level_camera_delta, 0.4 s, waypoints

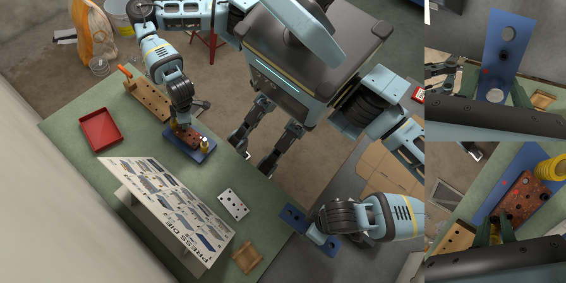R -72 866 508, 0 100 1, 18 0 -98, 20. L 349 853 114, -1 100 0, -63 -1 -77, 56. Base. Camera 938, 4 89 45, 100 -4 0

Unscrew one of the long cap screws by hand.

R500501502500519500489 L500490502500500500490 B500500500
